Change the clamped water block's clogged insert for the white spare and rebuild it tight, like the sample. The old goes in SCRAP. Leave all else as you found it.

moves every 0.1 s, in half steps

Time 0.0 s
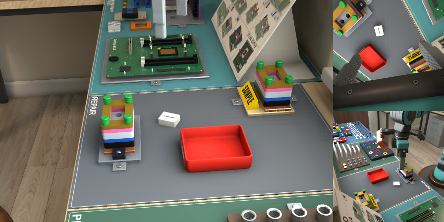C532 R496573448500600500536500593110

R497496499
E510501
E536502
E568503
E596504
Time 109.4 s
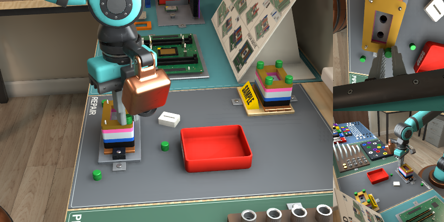C532 R475606416500600500581500558013

R498496499500356500500
R499496499501356499500
R497496499502358499500
R498496501502358499500
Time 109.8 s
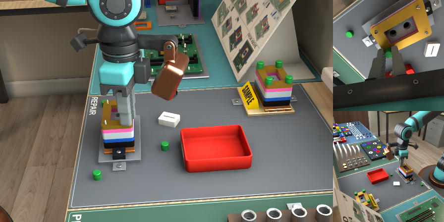C532 R475606416500600500512500599013

R498496500500358500500
R498496500500358500500
R498496499500358500500
R498496499500356500500
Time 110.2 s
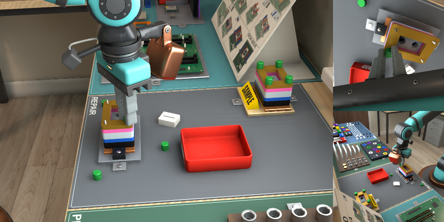C532 R475606416500600500436500577013

R498496499500356500500
R497496500500358500500
R497496499500358500500
R498496501500358500500
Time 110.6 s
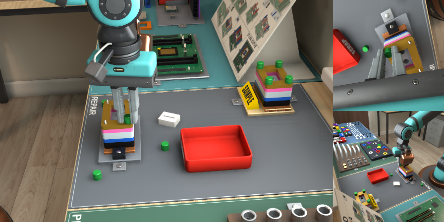C532 R475606416500600500400500505013

R498496500500356500500
R498496500500358500500
R498496499500358500500
R498496499500366500500
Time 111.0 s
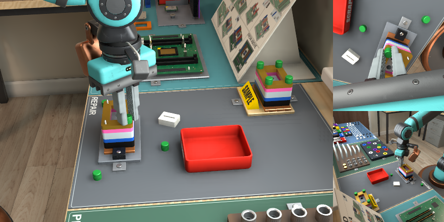C532 R475606416500600500428500430013

R499496499500402500500
hold
hold
hold
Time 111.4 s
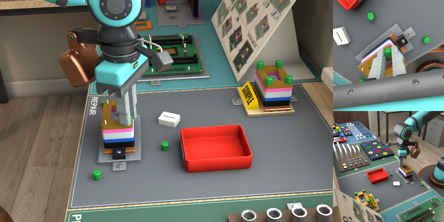C532 R475606416500600500463500407013

hold
hold
R497496499498544501510
R497496499498590501509
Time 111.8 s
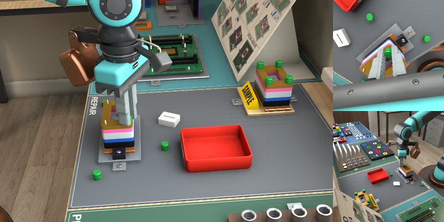C532 R475606416500600500453500412022

R497496499500626500500
R498498501500638500500
R497498500500642500500
R498498499500642500500
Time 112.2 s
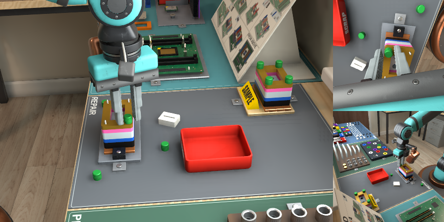C532 R475606416499600500404499471022

R498498499500642500500
R498496500500642498500
R498496500500644498500
R498496500500644498500
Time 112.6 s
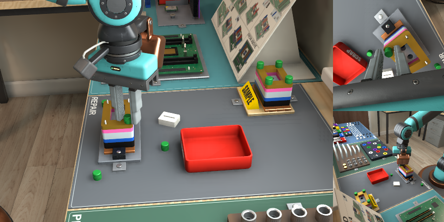C532 R475605416500600500413500550022

R497498499500642500500
R497498500500642500500
R499498499500642500500
R498498499500642500500
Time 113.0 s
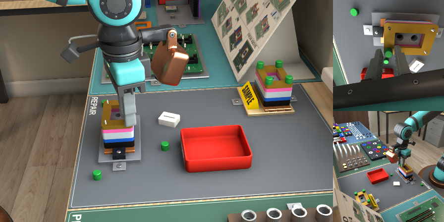C532 R475605416500600500478500597022

R498498499500642500500
R498498500500642500500
R498498500500642500500
R498498501500642500500
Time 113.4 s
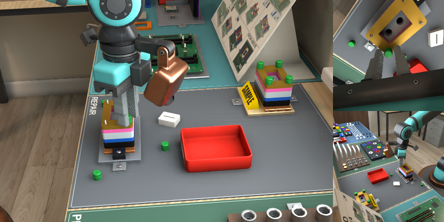C532 R475606416500600501547500588022

R497498499500644500500
R497496500498644501500
R498496499499642502500
R498496499498642499500
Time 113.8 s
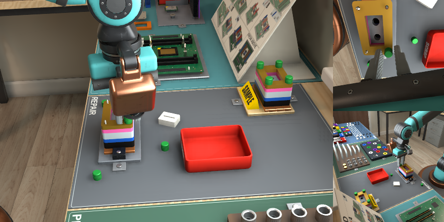C532 R475605416500600500599500515022

R498498499498642499500
R498498500500642500500
R498498500500642500500
R499498498500636500500
